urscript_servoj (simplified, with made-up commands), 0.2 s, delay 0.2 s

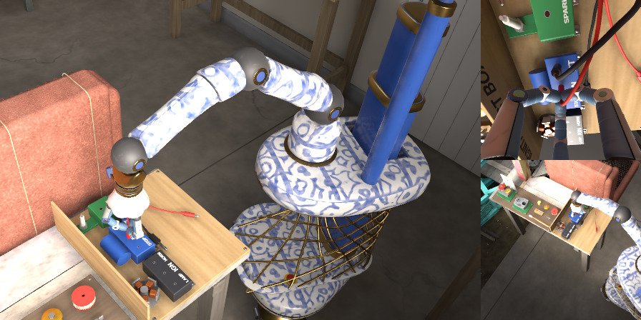R joints -14 49 11 65 -12 65 -142, 625 192 794, 4 -3 -100, -98 21 -5, 2, tips 0 -8 133, 8 5 133, -9 5 134. Torso joints 389. Camera 704 959 1787, -29 -66 -70, -95 30 11
servoj([-0.2471, 0.8630, 0.1873, 1.1320, -0.2057, 1.1327, -2.4781])
rq_move(251)
set_thumb([0.000, -0.008, 0.133])
set_index([0.008, 0.005, 0.133])
set_middle([-0.009, 0.005, 0.134])
set_torso([0.389])

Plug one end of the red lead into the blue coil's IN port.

rq_move(255)
set_thumb([0.000, -0.012, 0.130])
set_index([0.007, 0.004, 0.128])
set_middle([-0.007, 0.004, 0.128])
